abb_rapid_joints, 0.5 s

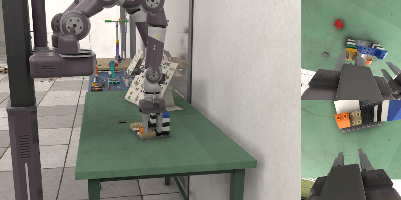R joints 11 46 39 101 1 -6 -104, 337 -245 64, -1 0 -100, 100 2 -1, 48. L joints -30 47 24 85 0 24 31, 426 -24 141, 0 0 -100, 2 -100 0, 31. Torso joints 790. Base. Camera -102 -1500 480, 32 92 -22, 95 -33 0
T_ROB_R: MoveAbsJ [11.2,46.5,38.8,100.8,1.2,-5.6,-103.8], vmax, fine, tool0;
T_ROB_R: g_MoveTo 47.5;
T_ROB_L: MoveAbsJ [-30.2,47.4,23.9,84.7,-0.1,23.6,31.5], vmax, fine, tool0;
T_ROB_L: g_MoveTo 30.5;
Set_torso [790.4];
Set_base [0.0,0.0,0.0];

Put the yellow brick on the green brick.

T_ROB_R: MoveAbsJ [11.2,46.5,38.8,100.7,1.2,-5.6,-103.7], vmax, fine, tool0;
T_ROB_L: MoveAbsJ [-30.2,47.1,24.2,85.1,-0.2,23.2,31.4], vmax, fine, tool0;
T_ROB_L: g_MoveTo 0.0;
Set_base [-0.1,-0.1,0.0];
